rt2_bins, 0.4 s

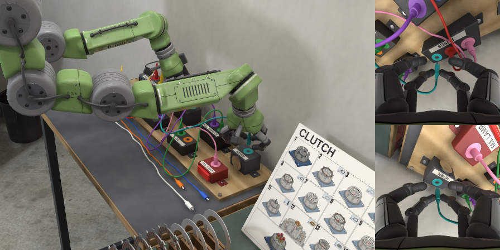R 626 -296 105, 33 25 -91, -60 80 0, 36, tips 18 -26 131, 18 26 130, -18 12 146, -18 -11 145. L 628 22 105, 34 -23 -91, 57 82 1, 37, tips 18 26 131, 18 -26 130, -18 -12 146, -18 10 145. Base. Camera -161 -1246 904, 45 72 -52, 85 -53 1

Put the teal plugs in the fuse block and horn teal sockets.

0 128 128 118 129 133 128 182 128 128 128 128 128 128 128 128 128 128 128 128 127 128 118 125 132 128 181 128 128 128 128 128 128 128 128 128 128 128 128 128 128 128
